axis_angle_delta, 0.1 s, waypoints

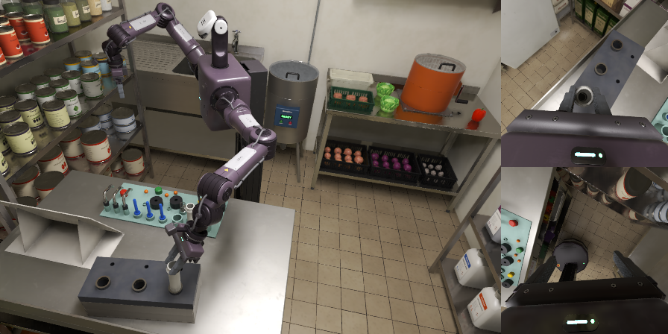R 485 -241 354, 0 0 -100, 0 -100 0, 110. L 414 755 260, 56 7 -82, 13 -99 0, 32. Base. Camera 434 1352 1109, -30 -72 -63, -94 34 6

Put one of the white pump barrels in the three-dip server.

right position: 0.0 0.0 0.0; rotation: 0.60 -0.80 -0.05 0.1
left position: 0.0 0.0 -2.4; rotation: 0.46 -0.45 -0.77 1.0; gripper: 2.8
base: 0.0 0.0 0.0
